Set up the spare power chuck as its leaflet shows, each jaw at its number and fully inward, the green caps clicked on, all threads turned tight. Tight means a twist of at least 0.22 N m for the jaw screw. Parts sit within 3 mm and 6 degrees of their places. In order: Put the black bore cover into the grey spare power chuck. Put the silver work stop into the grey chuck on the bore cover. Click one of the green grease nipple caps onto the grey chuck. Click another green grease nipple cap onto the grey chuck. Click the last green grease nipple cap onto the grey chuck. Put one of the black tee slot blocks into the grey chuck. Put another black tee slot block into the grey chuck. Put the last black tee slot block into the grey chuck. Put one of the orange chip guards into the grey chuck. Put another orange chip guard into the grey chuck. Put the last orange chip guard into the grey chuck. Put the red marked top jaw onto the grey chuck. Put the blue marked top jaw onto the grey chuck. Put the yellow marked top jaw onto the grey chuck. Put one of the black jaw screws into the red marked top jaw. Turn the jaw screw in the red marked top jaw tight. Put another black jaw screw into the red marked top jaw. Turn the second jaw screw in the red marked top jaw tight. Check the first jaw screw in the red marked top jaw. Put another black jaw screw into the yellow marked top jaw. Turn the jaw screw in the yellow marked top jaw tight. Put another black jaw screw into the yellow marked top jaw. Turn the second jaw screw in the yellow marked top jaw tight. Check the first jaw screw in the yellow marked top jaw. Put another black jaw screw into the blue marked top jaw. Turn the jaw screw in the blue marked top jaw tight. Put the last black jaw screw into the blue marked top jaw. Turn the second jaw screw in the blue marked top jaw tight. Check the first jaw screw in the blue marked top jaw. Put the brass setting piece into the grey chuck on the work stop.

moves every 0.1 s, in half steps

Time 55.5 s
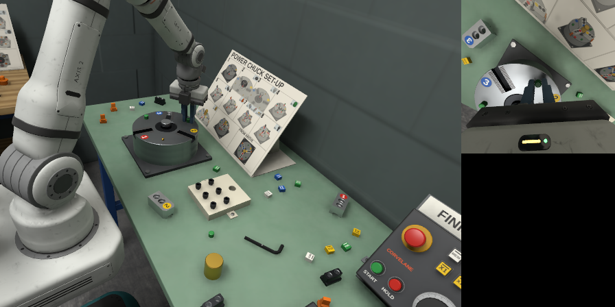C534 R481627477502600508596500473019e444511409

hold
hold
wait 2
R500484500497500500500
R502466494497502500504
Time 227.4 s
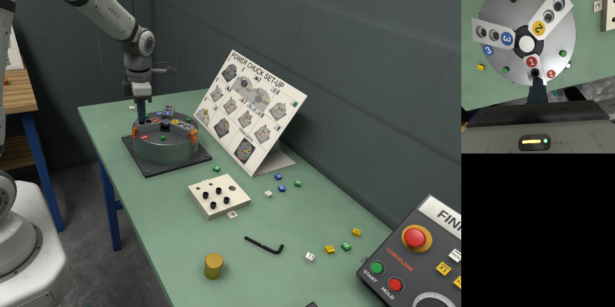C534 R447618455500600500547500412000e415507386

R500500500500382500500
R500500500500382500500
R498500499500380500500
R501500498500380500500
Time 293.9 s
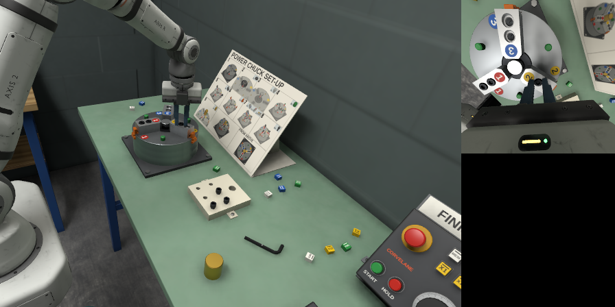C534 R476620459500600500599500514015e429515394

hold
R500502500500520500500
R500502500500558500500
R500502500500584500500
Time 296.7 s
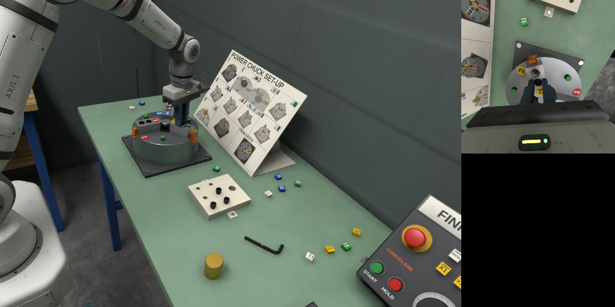C534 R476620459500600500438500421015e429515395

R500502497500528500500
R500502497500534500500
R497502498500538500500
R497502498500534500500
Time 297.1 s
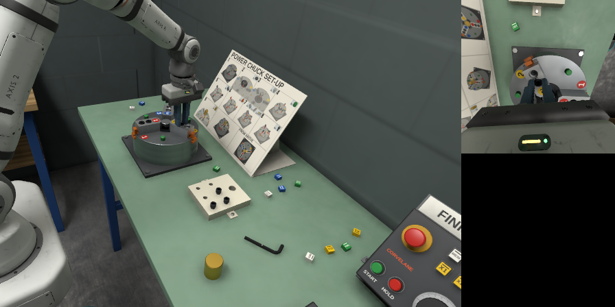C534 R477620459500600500421500438015e429515394

R497502498500522500500
R497502498500514500500
R497502498500512500500
R497502498499512502500
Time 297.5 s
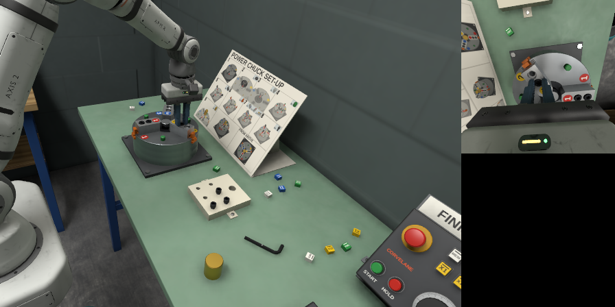C534 R477620459500600500413500450014e429515394

R497502498499512502500
R497502498500518500500
R497502498500528500500
R497502498499534502500
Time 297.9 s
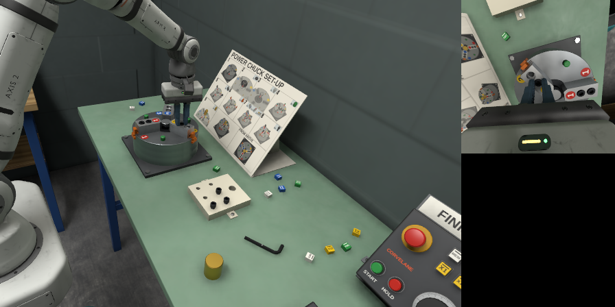C534 R477620459500600500407500464014e429515394

R497502498499536502500
R497502498499538502500
R500500500500494500500
hold
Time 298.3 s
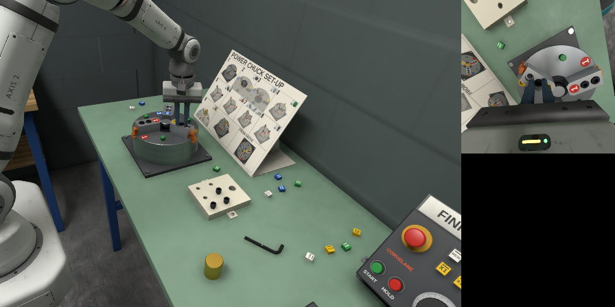C534 R477620459500600500402500478014e429515395

hold
hold
hold
R498500499500512500500
R497500498500524500500
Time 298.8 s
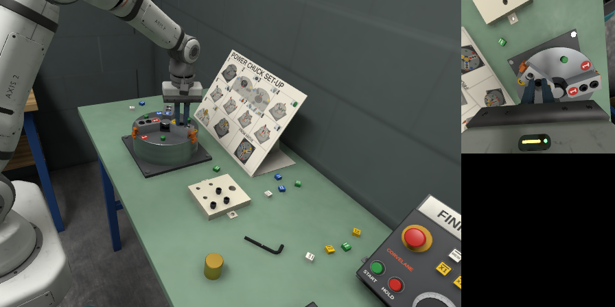C534 R477620459500600500403500477013e429515395

R497500498500520500500
hold
hold
R496500499500512500500
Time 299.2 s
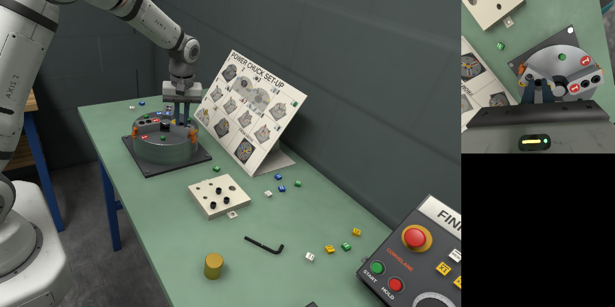C534 R477620459500600500401500485013e429515394

R496500499500522500500
R496500499500516500500
hold
hold
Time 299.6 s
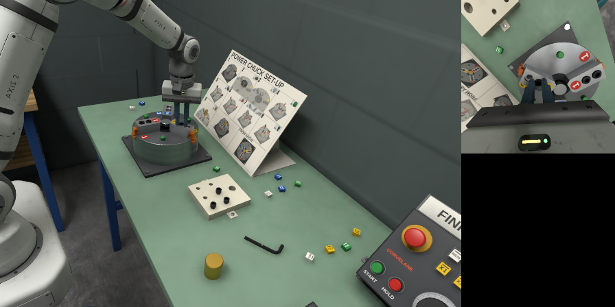C534 R477620459500600500400500494013e429515394

R496500499500514500500
R496500499500522500500
R496500499500518500500
hold
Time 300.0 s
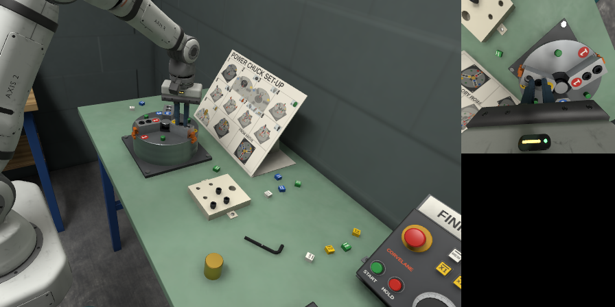C534 R477620459501600500400501504014e429515394

hold
R498500499500500500500
hold
hold
hold
R500500500
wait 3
R500500500500500500510
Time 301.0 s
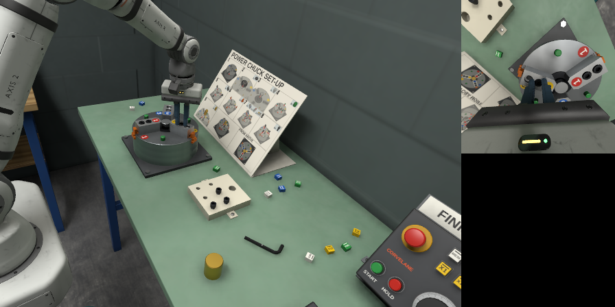C534 R477620459501600500400501504014e429515394

R500500500500500500508
hold
hold
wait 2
R501476496500494500508
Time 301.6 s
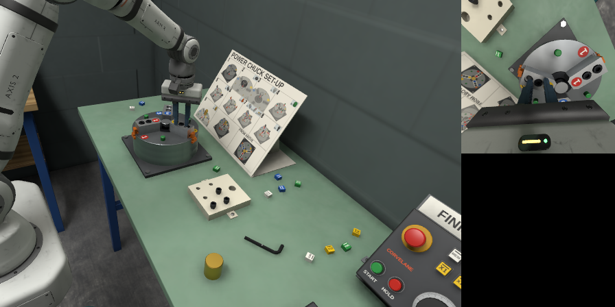C534 R477620459501600500400501504022e429515394

R504456488500480500500
R522466462502452501500
R543492435500428500500
R554514425500414500500
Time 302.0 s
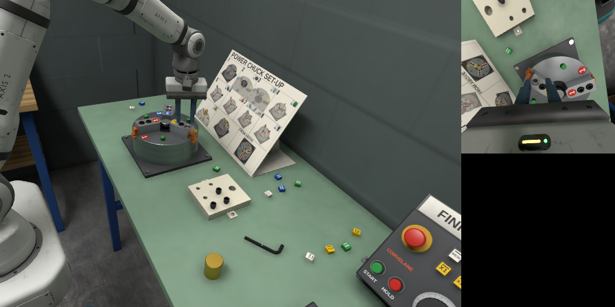C534 R482614452500600501404500471030e429512388

R551524428500406500500
R547526433498402499500
R546526435498402499500
R545526433498402499500
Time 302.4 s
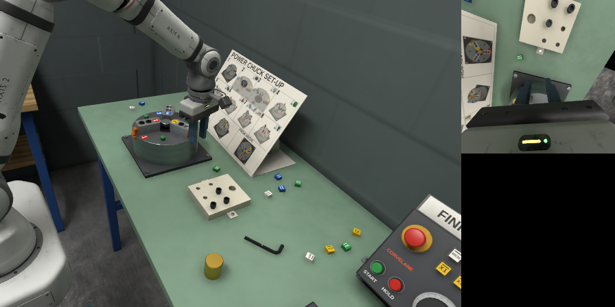C534 R492620436500600501447500415030e434512383

R546526435498404499500
R549528431498404499500
R548530429498404499500
R548534429500412500500
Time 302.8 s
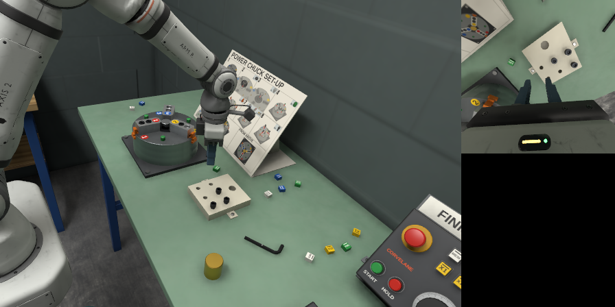C534 R502626421500600500516500401030e440513379

R545538436500424500500
R529542459498450499500
R511540483498474499500
R501524498498490499500
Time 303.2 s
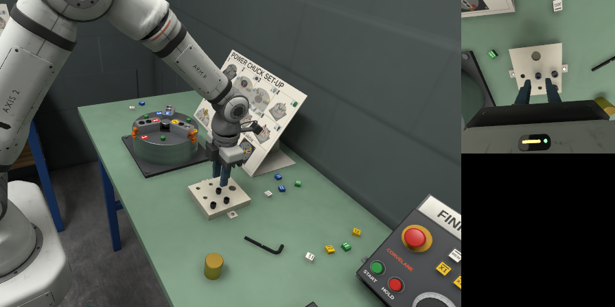C534 R509635412500600500553501415030e447516378

R500508500
hold
hold
hold
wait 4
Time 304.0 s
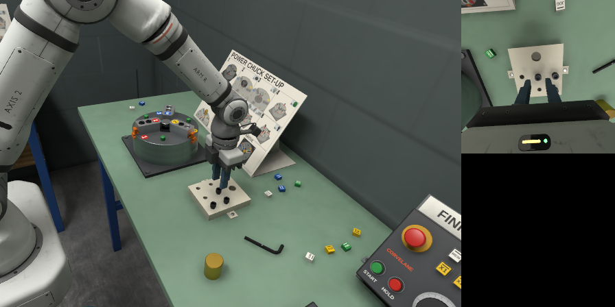C534 R509636412500600500554500416030e447516378

R500514500
R500530500
R502532501
R500526500
